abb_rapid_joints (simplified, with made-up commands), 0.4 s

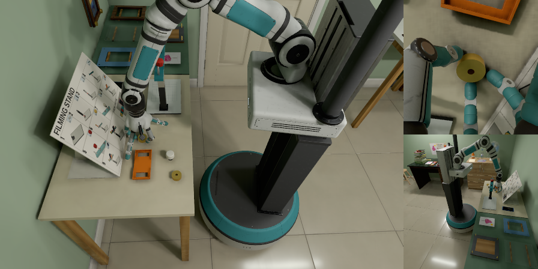R joints -12 54 102 0 25 43, 561 109 779, 0 0 -100, 86 -51 0, 44, tips 0 -30 146, 113 -37 129, 18 25 146, -18 25 147, -110 -35 132. Torso joints 739. Base. Camera 281 753 1647, 3 -62 -78, -99 -11 5
MoveAbsJ [-12.3,53.9,101.6,-0.4,24.6,43.4], v10, fine, tool0;
g_MoveTo 44.4;
Set_thumb [0.0,-29.5,146.4];
Set_index [113.0,-36.7,128.8];
Set_middle [18.0,24.6,146.5];
Set_ring [-18.1,24.6,146.6];
Set_little [-109.6,-35.2,132.3];
Set_torso [738.9];
Set_base [0.0,0.0,0.0];

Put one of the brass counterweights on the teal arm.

MoveAbsJ [-12.2,54.2,101.4,-0.4,24.3,43.4], v10, fine, tool0;
g_MoveTo 29.6;
Set_thumb [0.0,-21.4,146.5];
Set_index [113.0,-36.6,128.7];
Set_middle [13.3,18.3,146.5];
Set_ring [-13.4,18.3,146.7];
Set_little [-112.4,-36.0,129.4];
